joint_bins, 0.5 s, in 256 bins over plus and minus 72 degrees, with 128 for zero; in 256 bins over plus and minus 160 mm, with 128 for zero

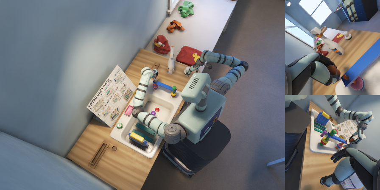R joints -14 78 36 138 132 -86 3, 300 -302 233, 0 0 -100, 50 87 0, 56, tips 13 5 105, 18 73 105, 4 73 106. L joints 78 23 -41 87 102 -96 23, 502 -72 248, 0 0 -100, -26 96 0, 15, tips 12 -24 104, 18 -52 105, 4 -53 105. Torso joints 231. Base. Camera -107 557 1597, 37 -29 -88, -72 -69 -8

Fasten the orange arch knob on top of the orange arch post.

128 128 128 128 128 128 128 178 128 128 128 128 128 128 128 128 128 127 129 128 130 129 128 128 3 128 128 128 128 128 128 128 128 128 128 128 128 128
